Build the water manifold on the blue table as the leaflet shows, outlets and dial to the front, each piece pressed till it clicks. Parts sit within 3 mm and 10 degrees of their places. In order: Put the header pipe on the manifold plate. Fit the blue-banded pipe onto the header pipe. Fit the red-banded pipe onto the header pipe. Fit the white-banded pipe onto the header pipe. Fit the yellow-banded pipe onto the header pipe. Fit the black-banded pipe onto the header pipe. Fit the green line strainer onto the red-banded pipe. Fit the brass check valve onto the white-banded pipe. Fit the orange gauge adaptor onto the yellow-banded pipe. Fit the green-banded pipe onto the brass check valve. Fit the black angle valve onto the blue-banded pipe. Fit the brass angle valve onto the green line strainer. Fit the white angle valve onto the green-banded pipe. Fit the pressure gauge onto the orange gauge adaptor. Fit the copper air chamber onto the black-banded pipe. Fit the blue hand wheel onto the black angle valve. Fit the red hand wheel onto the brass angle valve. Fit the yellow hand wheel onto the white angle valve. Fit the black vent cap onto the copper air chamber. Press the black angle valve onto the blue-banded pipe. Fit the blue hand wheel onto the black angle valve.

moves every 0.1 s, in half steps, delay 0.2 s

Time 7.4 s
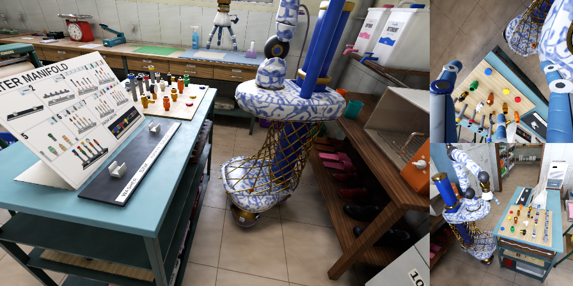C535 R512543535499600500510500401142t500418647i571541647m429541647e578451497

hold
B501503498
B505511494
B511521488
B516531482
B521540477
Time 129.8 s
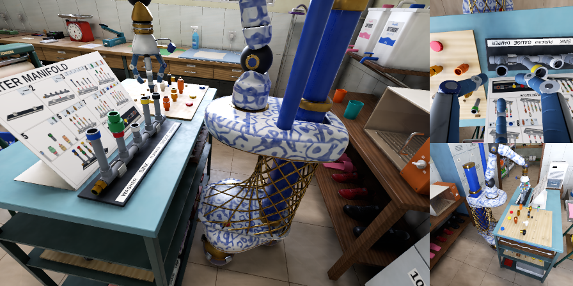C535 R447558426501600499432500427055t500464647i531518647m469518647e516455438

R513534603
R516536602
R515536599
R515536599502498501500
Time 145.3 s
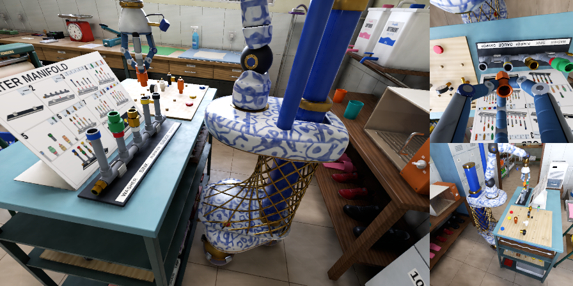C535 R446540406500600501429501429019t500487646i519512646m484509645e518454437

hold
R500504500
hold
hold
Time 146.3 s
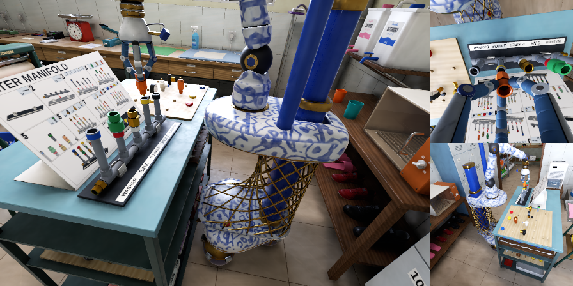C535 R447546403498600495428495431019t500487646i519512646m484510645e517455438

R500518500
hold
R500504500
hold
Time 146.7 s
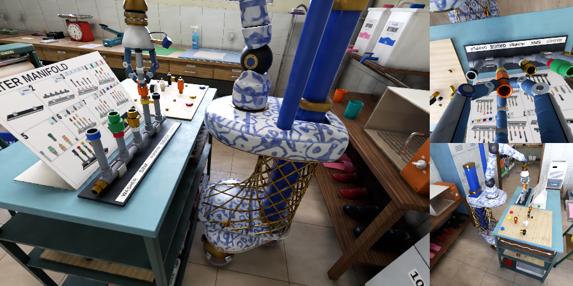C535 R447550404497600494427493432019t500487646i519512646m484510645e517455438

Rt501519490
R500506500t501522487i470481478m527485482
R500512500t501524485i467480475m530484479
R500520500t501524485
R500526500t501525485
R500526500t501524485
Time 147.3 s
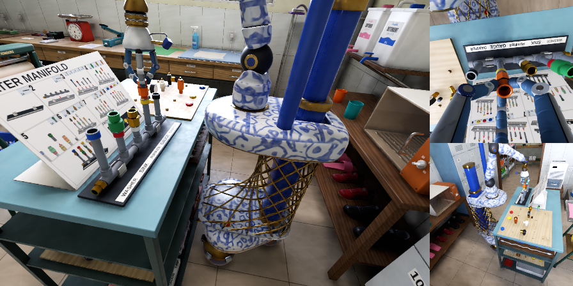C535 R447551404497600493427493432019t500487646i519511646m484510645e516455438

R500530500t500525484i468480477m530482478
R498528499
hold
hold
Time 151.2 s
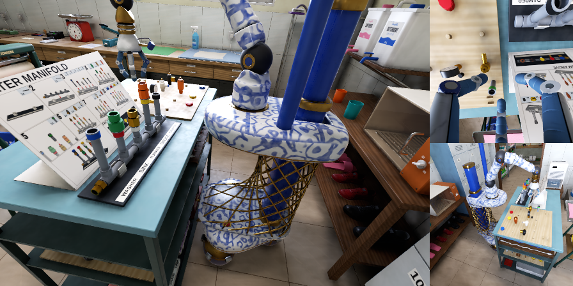C535 R422563453500600498432498427056t500464646i531518646m469518646e498468459

R445548535
R450542520
R457534506502500501500
R467524498
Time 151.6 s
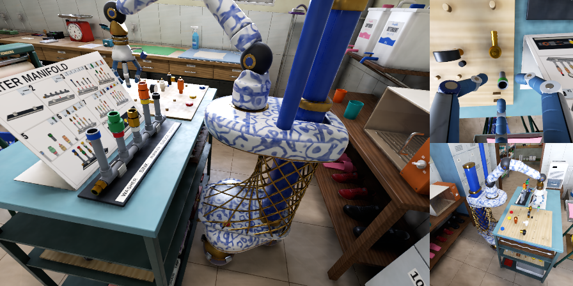C535 R410574464501600499433500426056t500464646i531518646m469518646e486480465

R482512496
R496504499501500503500
hold
hold
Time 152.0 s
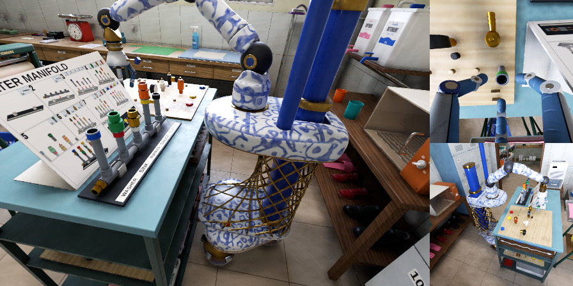C535 R404579464501600500433500426056t500464646i531518646m469518646e480487465

hold
R501512498t500504500i496498500m504498500
R501524496
R501530496t500504500i496498500
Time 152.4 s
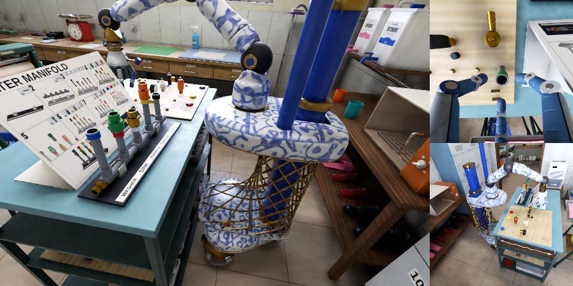C535 R405579464500600500433500426055t500464646i531518646m469518646e480486465

R503526497t500504500i496498500m504498500
R503520499t500504500i496498500
R500512500t500504500i496498500m503498500
Rt500504500i496497500m503498500
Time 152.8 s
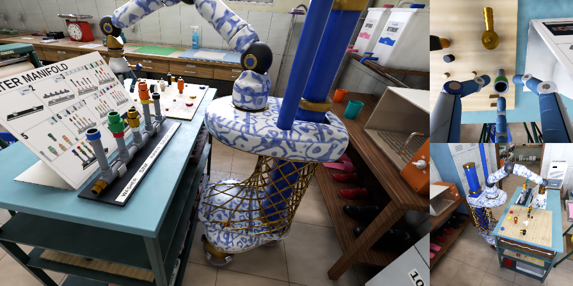C535 R405585463500600500433500426044t500470646i526515646m474515646e479488466

R500500500t500504500i496497500m503498500
R500500500t500504500i496497500m503498500
Rt500504500i496498500m503498500
Rt500504500i496498500m503498500
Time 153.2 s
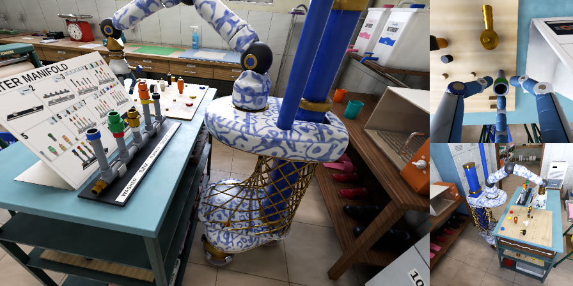C535 R405586463500600500433500426034t500475646i521512646m477513646e478489466

Rt500504500i496498500m503498500
Rt500504500i496498500m503498500
Rt500502500i496497500m503498500
Rt500499500i501500500m501499500
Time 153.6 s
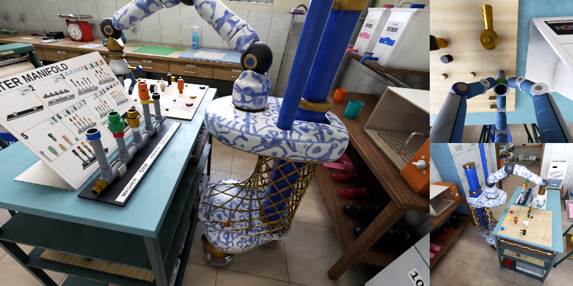C535 R405586463500600500433500426026t500480646i517510647m481511646e478489466

Rt500508497i490494495m509495496
Rt500516492i480489488m519490490
Rt500522488i473485482m525486484
Rt500515493i481488488m518490490
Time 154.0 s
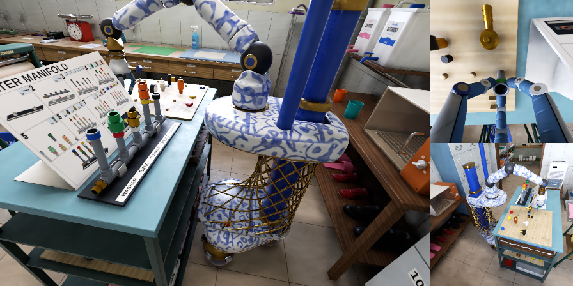C535 R405586463500600500433500426022t500481646i516510647m482510646e478489466

Rt500513494i482488489m517491491
hold
hold
R503472499
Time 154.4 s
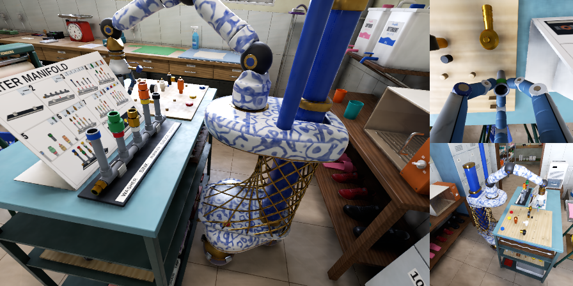C535 R405586463500600500433500426021t500482646i516510646m483509646e478489466

R510442497
R533424491
R554420481
R562422463500502500500t500515493i480488488m518491490
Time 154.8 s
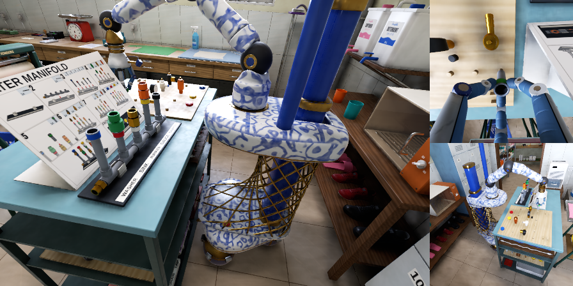C535 R407578463500600500433500426021t500482646i516510646m483509646e481486465

R564430442t500517492i478486486m521489488e561438473
R557442427499502497500t500519491i476485484m523488486
R546450415499502497500t500519490i475484483m524487485
R537456405i475484482
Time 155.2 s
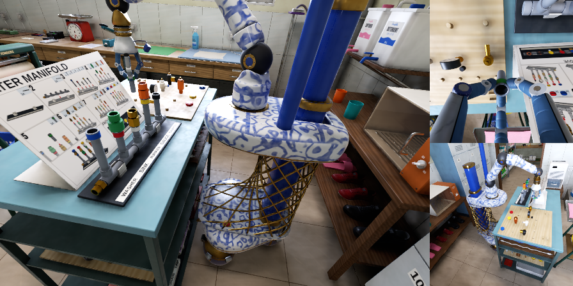C535 R420562453499600500433500426021t500482646i516510646m483509646e494471460

R530460400499502497500
R526462399
R523464398500502500500
R523466398500502500500t500517491i477486485m521490488
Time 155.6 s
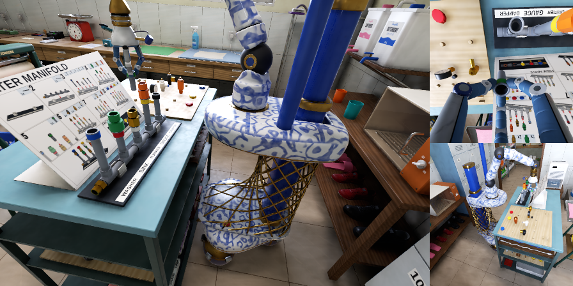C535 R427553433500600500431500427020t500482646i516509646m483509645e501463451

R524466400499502497500t500513494i482488489m517493491
R524468400499502497500t500514493i480487488m518492490
R526470399t500513494i481488489m517493491
R531474403500502500500
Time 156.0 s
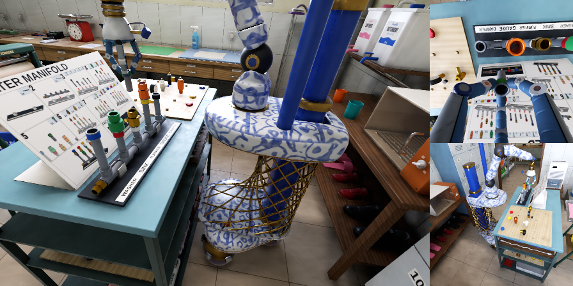C535 R432545410500600500430500428021t500482646i516509646m483509646e504460442

R535480411
R534494425m516492491
R528508440498500499500
R517520466
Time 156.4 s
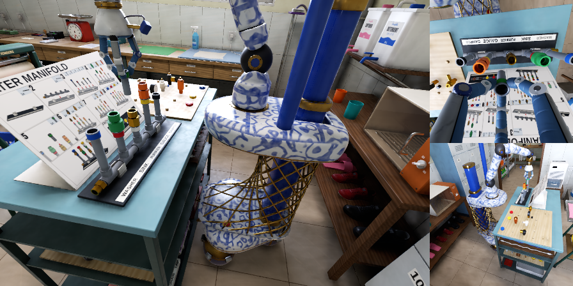C535 R439541389500600501429501429021t500482646i516509646m484510646e504460435

R508524484
R501516496e492504505
R500506500e495502507
hold
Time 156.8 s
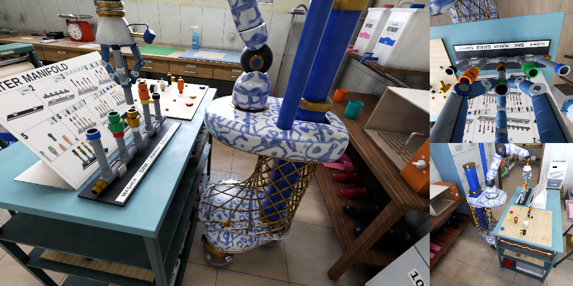C535 R442545383500600500429501429021t500482646i516509646m484510645e503460432

hold
hold
R499508502498500499500
R499518504497500497500
R499522504
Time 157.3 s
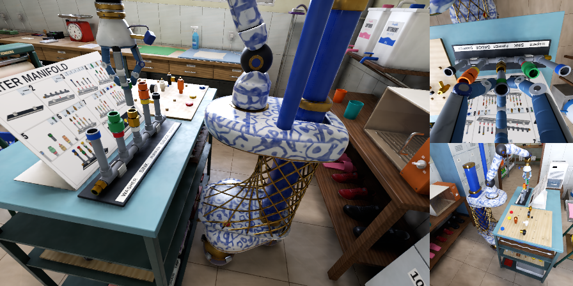C535 R442545383500600500429500429021t500482646i516509646m484510645e502460433

R499522502
R502520501
R502516501
R500508500
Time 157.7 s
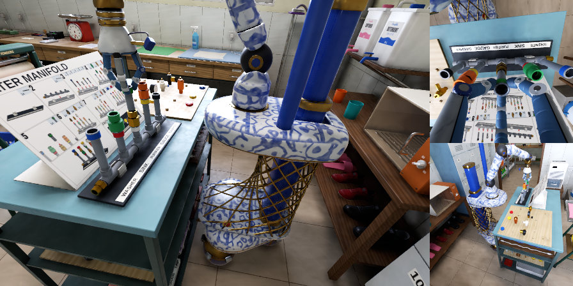C535 R442550383502600499429500429021t500482646i516509646m484510645e501461433

hold
R500500500
hold
R500502500t501516492i478487486m519491490
R500508500t501517491i476485484m521490488
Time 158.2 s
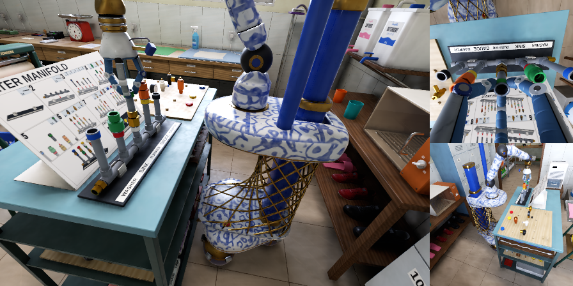C535 R442552383502600499429500429021t500482646i516509646m484510645e500462433

R500516500t501518491
R500520500t501518491i475485484
R502520501t501517491m521489488
R500526500t501520489i472484480m524488485
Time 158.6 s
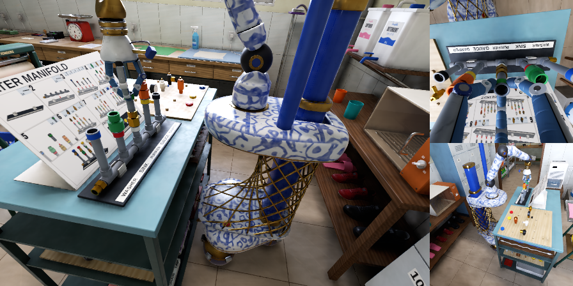C535 R442554383502600499429500429020t500482646i516509646m484510645e499462433

R499528502t500522487i470483478m527484481
R499528502t500525486i468481476m529483479
Rt500524486
hold
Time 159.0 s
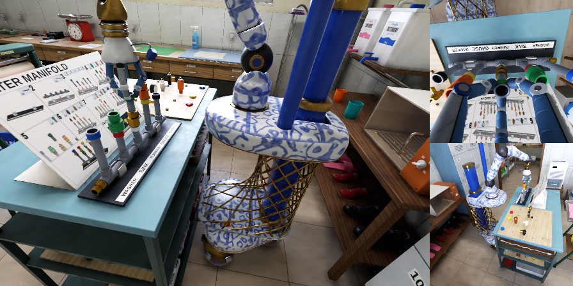C535 R443555383501600498429500429019t500483645i516509645m484509644e499462433

hold
R499514502
R499506502
R499500502
R499498502
R500498500
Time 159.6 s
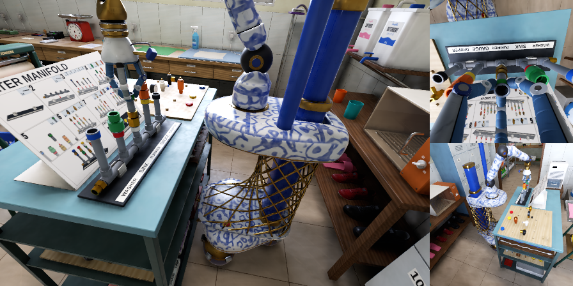C535 R442554383502600498429500429019t500483645i516509645m484509644e499462433

R500498500t500519490i473485483m523487486
Rt500517492i476486486m520488488
Rt500517491i476486485
Rt500513494i481489490m516491491
R499500502t500505498i493496497m506497498
R499502502t500500499i500501500m500501500
R500500500t500499500i501501500m499501500
R500494500t500499500i501501500m499501500
R501472504t500498500i501501500m498501500
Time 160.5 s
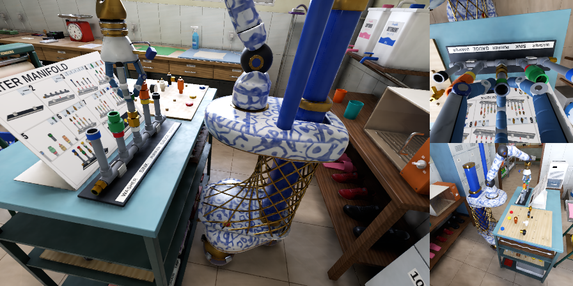C535 R442554383502600499429500429024t500481646i518510646m483510645e499462433

R500452513t500494500i505503500m495503500
R498450542500504500500t500488500i510506499m490505500
R495460573500508500500i508505500m491505501
R494478598500510500500
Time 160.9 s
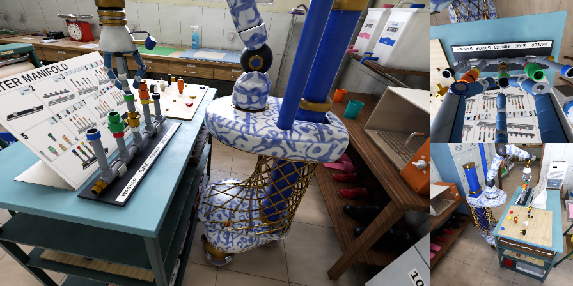C535 R442547385501600499429500429032t500476646i522512647m480512645e502461434

R494494609500510500500t500498501
R496506611500512500500
R496512609502514501500t500499500
R496516611503514499500
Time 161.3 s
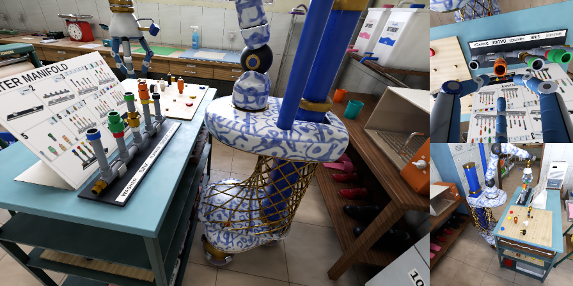C535 R441543407501600498424499435048t500468646i528516646m472516646e511457438

R497520607503514499500
R499526608502514501500e504502529
R501526609502514501500
R499526608502516501500
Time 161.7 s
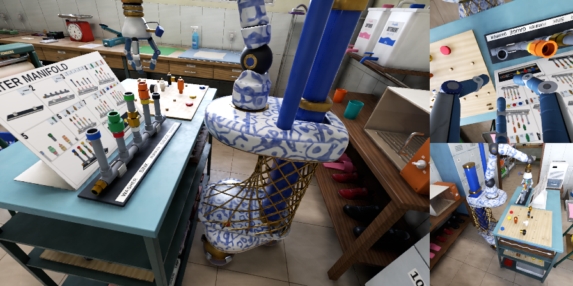C535 R440547431501600498417500443049t500467646i528516646m472516646e515456442

R498528606502516501500
R499528606502514501500
R499528608502514501500
R498528606502514501500
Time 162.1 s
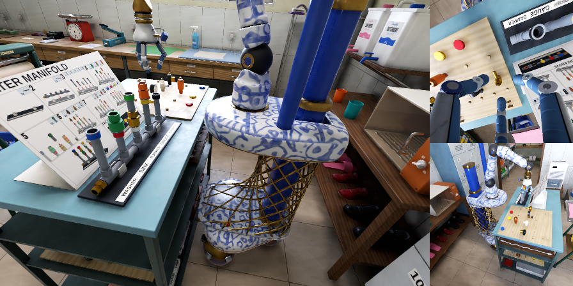C535 R440554454501600499412500453049t500467646i528516646m472516646e514457449

R498528606502516501500
R497526607502516501500
R497526607502514501500
R497528607502514501500
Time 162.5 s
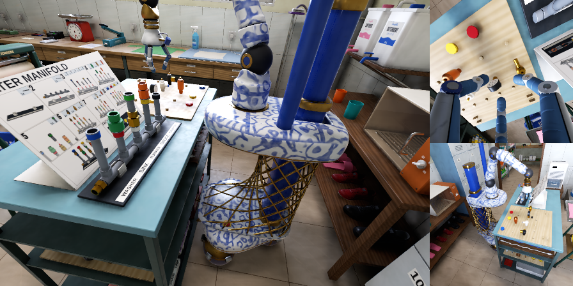C535 R440560478500600499407500464049t500467646i528516646m472516646e511461459

R497528607502514501500e483536558
R497528607502514501500
R497528607502514501500
R497528607502514501500
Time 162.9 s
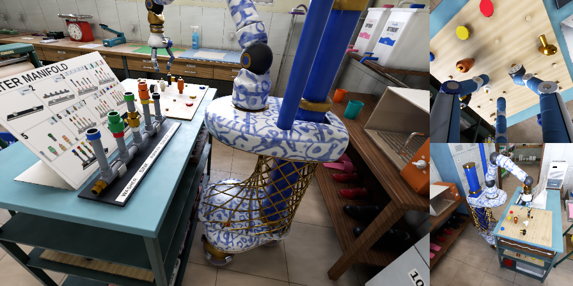C535 R439566501501600499404500473049t500467646i528516646m472516646e507468470

R498528606502514501500
R497528607502512501500
R497528601502512501500
R497524589502510501500
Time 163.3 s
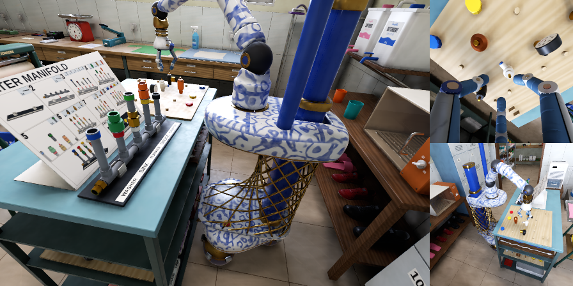C535 R439572525501600499401501484049t500467646i528516646m472516646e503479482

R497520578504508501500
R497516561
R498510542
R499504521
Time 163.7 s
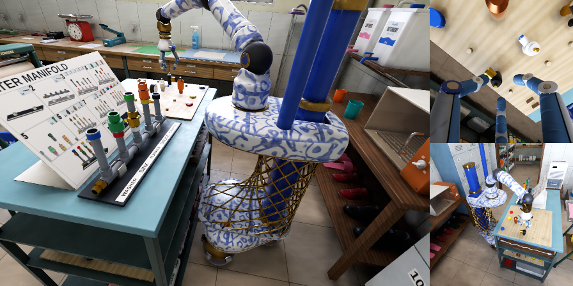C535 R439577544501600500400501490049t500467646i528516646m472516646e498492492

hold
R500500500
hold
hold
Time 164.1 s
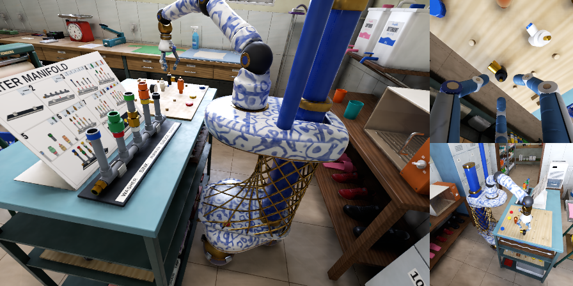C535 R439578548500600500400500490049t500467646i528516646m472516646e497497494

R498518499t500504500i496498500m504498500
R499534502500498500500
R499540502t500504500i496497500
R500536500t500504500i496497500m504498500
R500528500t500504500i496497500m504498500
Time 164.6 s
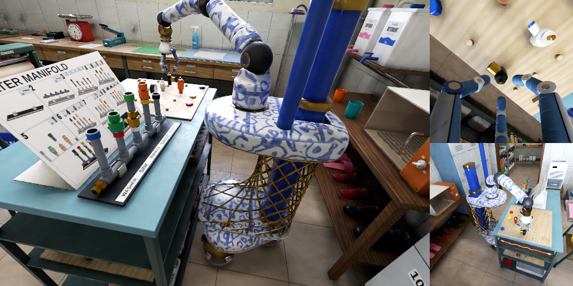C535 R438582548500600500401500490043t500470646i526515647m474515646e496499495

R500518500t500504500i496498500m504498500
Rt500504500i496498500m504498500
Rt500504500i496498500m504498500
Rt500504500i496498500m504498500
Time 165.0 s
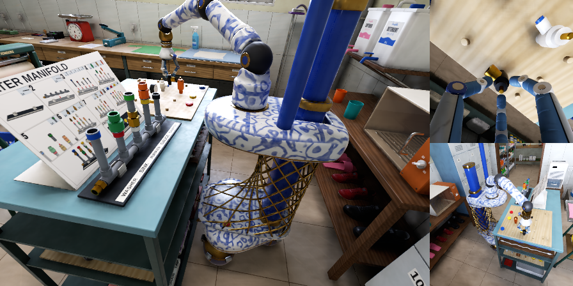C535 R438588548500600500401500489033t500475646i521512647m479512646e496501496

Rt500504500i496498500m504498500
Rt500504500i496498500m504498500
Rt500504500i495497500m504497500
Rt500504500i500499500m504497500
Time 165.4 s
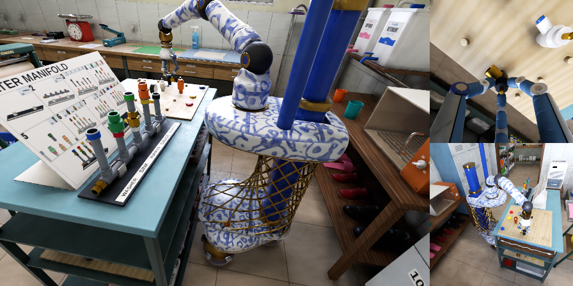C535 R438588548500600500401500489024t500479646i517510647m483510646e496501496

Rt500499500i501500499m504497500
Rt500507497i489493494m509495495
Rt500515493i479488488m517490489
Rt500516492i479488488
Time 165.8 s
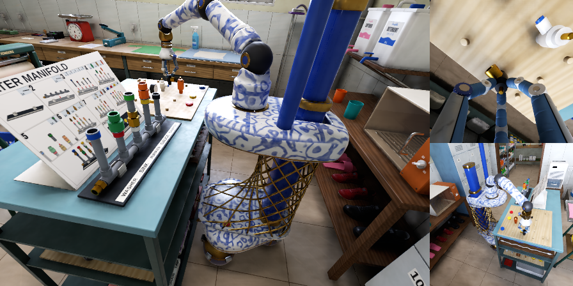C535 R438588548500600500401500489020t500481647i516510647m486508647e496501496

Rm517491489
Rt500514493
hold
hold
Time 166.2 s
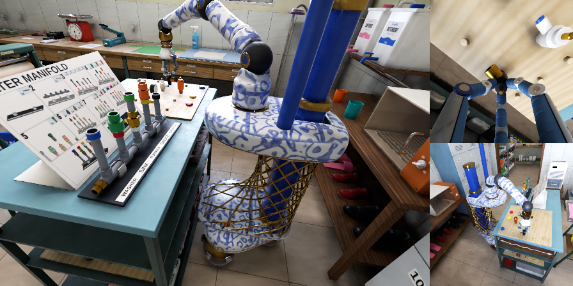C535 R438588548500600500401500489017t500483646i515509647m487508646e496501496

R499474496
R500446487
R504430461
R506430432t500514493i478487487m519489487e528424463
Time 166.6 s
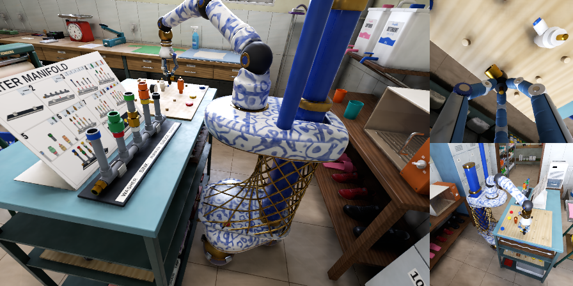C535 R438585548500600500401500489017t500483646i515509647m487508646e496500495

R506438413t500516491i476485484m522488485
R506446402t500519490i474484482m524487483
R504454397498502499500i473484481m525486482
R501460394
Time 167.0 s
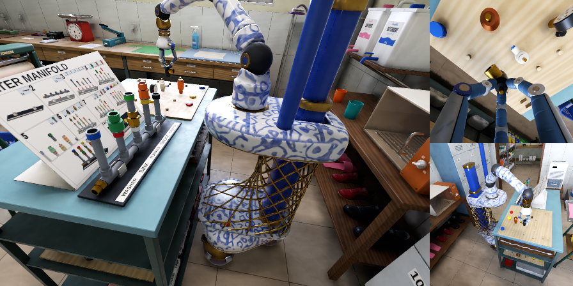C535 R439571532500600501401500490017t500483646i515509647m487508646e501485487

R497464392m525486481
R495468392
R494470394
R493470391
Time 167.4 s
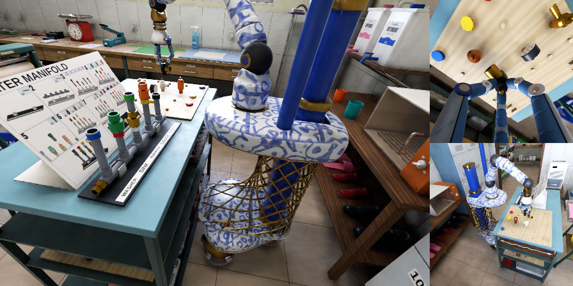C535 R439562509500600501400500490017t500483646i515509647m487508646e506471474

R495470392498502499500
R495472392
R494472394
R492472393
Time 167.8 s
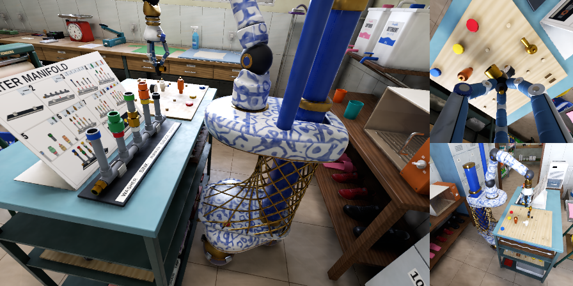C535 R438556486500600501400500491017t500483646i515509647m487508646e509463462

R492472393
R492472393
R492472393500502500500
R492472393
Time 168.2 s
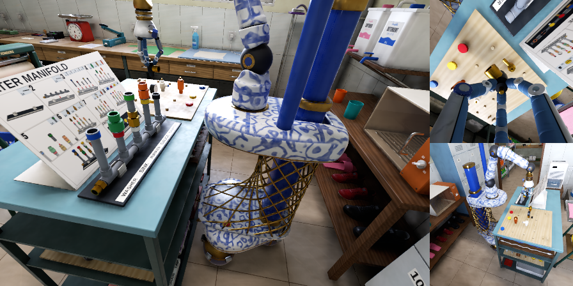C535 R436550462500600500400500491016t500483646i515509647m487508646e511459452

R492474393i472484480m526487481e497496478
R494474395
R492474395498500499500
R492474393
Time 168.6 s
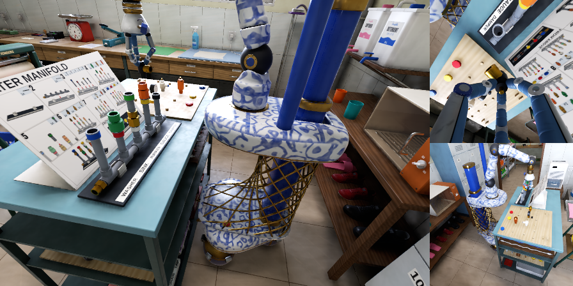C535 R435544439500600501400500492016t500483646i515509647m487508646e512457444

R492476395
R494476394500502500500
R497480392
R497484390
